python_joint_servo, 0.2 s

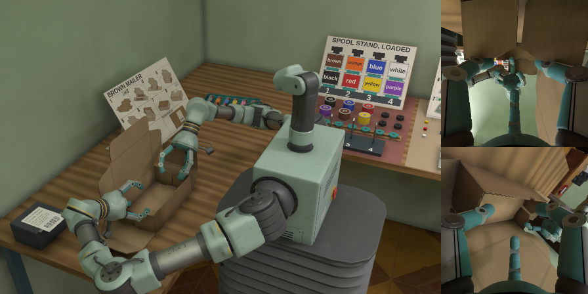R joints 62 43 -54 111 -106 84 126, 462 -69 905, 1 72 -69, 1 69 72, 70, tips 0 -43 146, 38 22 147, -37 22 147. L joints 66 45 -68 87 -68 79 28, 501 101 898, -15 -89 -43, 85 10 -51, 71, tips 0 44 146, 38 -22 147, -38 -22 147. Torso joints 267. Base. Camera -234 1002 1817, 37 -76 -54, -90 -43 -1
right.servo_j([1.079, 0.751, -0.941, 1.937, -1.843, 1.464, 2.193])
right.gripper.move(0.070)
right.move_thumb(0.000, -0.043, 0.146)
right.move_index(0.038, 0.022, 0.147)
right.move_middle(-0.037, 0.022, 0.147)
left.servo_j([1.157, 0.793, -1.187, 1.510, -1.193, 1.372, 0.488])
left.gripper.move(0.071)
left.move_thumb(0.000, 0.044, 0.146)
left.move_index(0.038, -0.022, 0.147)
left.move_middle(-0.038, -0.022, 0.147)
torso.move(0.267)
base.move(0.000, 0.000, 0.000)

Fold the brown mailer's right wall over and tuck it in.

right.servo_j([1.085, 0.750, -0.933, 1.929, -1.830, 1.467, 2.185])
right.gripper.move(0.073)
right.move_thumb(0.000, -0.047, 0.144)
right.move_index(0.036, 0.021, 0.144)
right.move_middle(-0.036, 0.021, 0.144)
left.servo_j([1.150, 0.777, -1.196, 1.481, -1.192, 1.390, 0.464])
left.gripper.move(0.078)
left.move_thumb(0.000, 0.052, 0.147)
left.move_middle(-0.039, -0.022, 0.146)
